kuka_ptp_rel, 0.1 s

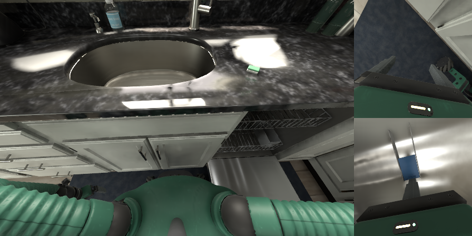R joints 95 66 0 115 -3 -1 -3, 31 -524 202, 0 1 -100, -100 -1 0, 0. L joints 75 37 2 135 -9 8 -35, 148 475 344, 0 -1 -100, 48 -88 0, 110. Torso joints 175. Base. Camera 103 -4 1157, 58 -3 -81, -5 -100 0

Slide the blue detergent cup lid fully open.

R: PTP_REL {A1 -0.04, A2 0.27, A3 0.10, A4 -2.35, A5 0.05, A6 2.08, A7 0.03}
